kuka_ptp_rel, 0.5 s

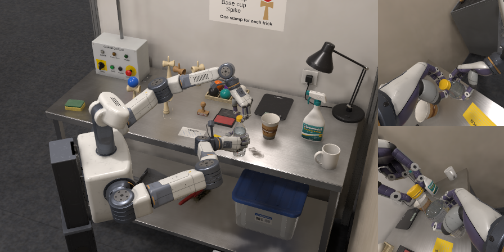R joints 94 -5 -110 78 -164 68 5, 680 192 116, 65 71 -29, 74 -67 1, 53, tips 15 12 124, 21 79 125, 5 80 125, -12 80 122, -27 75 109. L joints 102 33 -81 54 114 -79 -43, 684 199 213, 3 -1 -100, -41 91 -2, 21, tips 18 -28 124, 24 -68 126, 6 -60 124, -10 -43 56, -22 -42 51. Torso joints 639. Base. Camera -40 -1493 1504, 22 78 -59, 96 -28 -2

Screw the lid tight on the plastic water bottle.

R: PTP_REL {A1 -0.01, A2 -0.16, A3 0.00, A4 -0.13, A5 0.04, A6 0.04, A7 -0.06}
R: GRIP(37.9)
L: PTP_REL {A1 0.27, A2 2.52, A3 -0.83, A4 5.60, A5 -2.54, A6 4.25, A7 8.42}
L: GRIP(8.0)
L: SET_thumb({thumb_x 5.4, thumb_y 23.8, thumb_z 8.1})
L: SET_index({index_x 2.0, index_y -17.0, index_z 5.1})
L: SET_middle({middle_x 0.0, middle_y -8.2, middle_z 3.2})
